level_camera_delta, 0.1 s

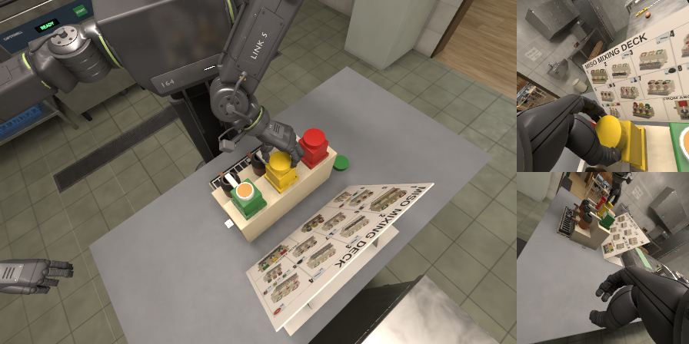R -509 549 62, 0 100 0, 100 0 5, 22, tips 13 22 104, 20 57 105, 6 56 105, -9 34 55, -18 33 50. L 3 501 298, -1 100 -3, -98 0 19, 46, tips 13 -8 104, 20 -67 105, 5 -67 106, -9 -35 47, -18 -35 43. Base. Camera 750, -9 88 47, 99 10 0

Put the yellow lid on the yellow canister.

R500500500500500500501t500500500i500501500m500500500r500500500l499500500 L500501499500544500485t502474495i499513498m500513497r500500500l500500500 B500500500
